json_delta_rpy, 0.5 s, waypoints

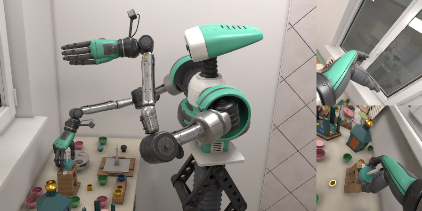R 571 -215 155, -1 -1 -100, 63 78 -2, 64, tips 15 7 124, 23 86 125, 7 86 125, -10 40 66, -22 39 60. L 499 120 765, 71 -66 -23, -70 -71 -11, 96, tips 15 12 123, 21 -106 124, 4 -106 125, -13 -107 122, -28 -104 102. Base. Camera 511 1447 1108, -19 -90 -38, -98 20 3

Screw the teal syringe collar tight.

{"right": {"position": {"x": 0.2, "y": 1.4, "z": 1.2}, "rotation": {"roll": 0.5, "pitch": -0.3, "yaw": 18.7}, "grip": 0.66, "thumb": {"thumb_x": 0.0, "thumb_y": 0.3, "thumb_z": 0.0}, "index": {"index_x": 0.0, "index_y": 0.2, "index_z": 0.0}, "middle": {"middle_x": 0.0, "middle_y": -0.2, "middle_z": 0.0}, "ring": {"ring_x": 0.0, "ring_y": 0.2, "ring_z": 0.2}, "little": {"little_x": 0.2, "little_y": -0.1, "little_z": 0.1}}, "left": {"position": {"x": 0.6, "y": 0.7, "z": -0.2}}, "base": {"forward": 0.1, "left": 0.0, "turn_left": 0.0}}
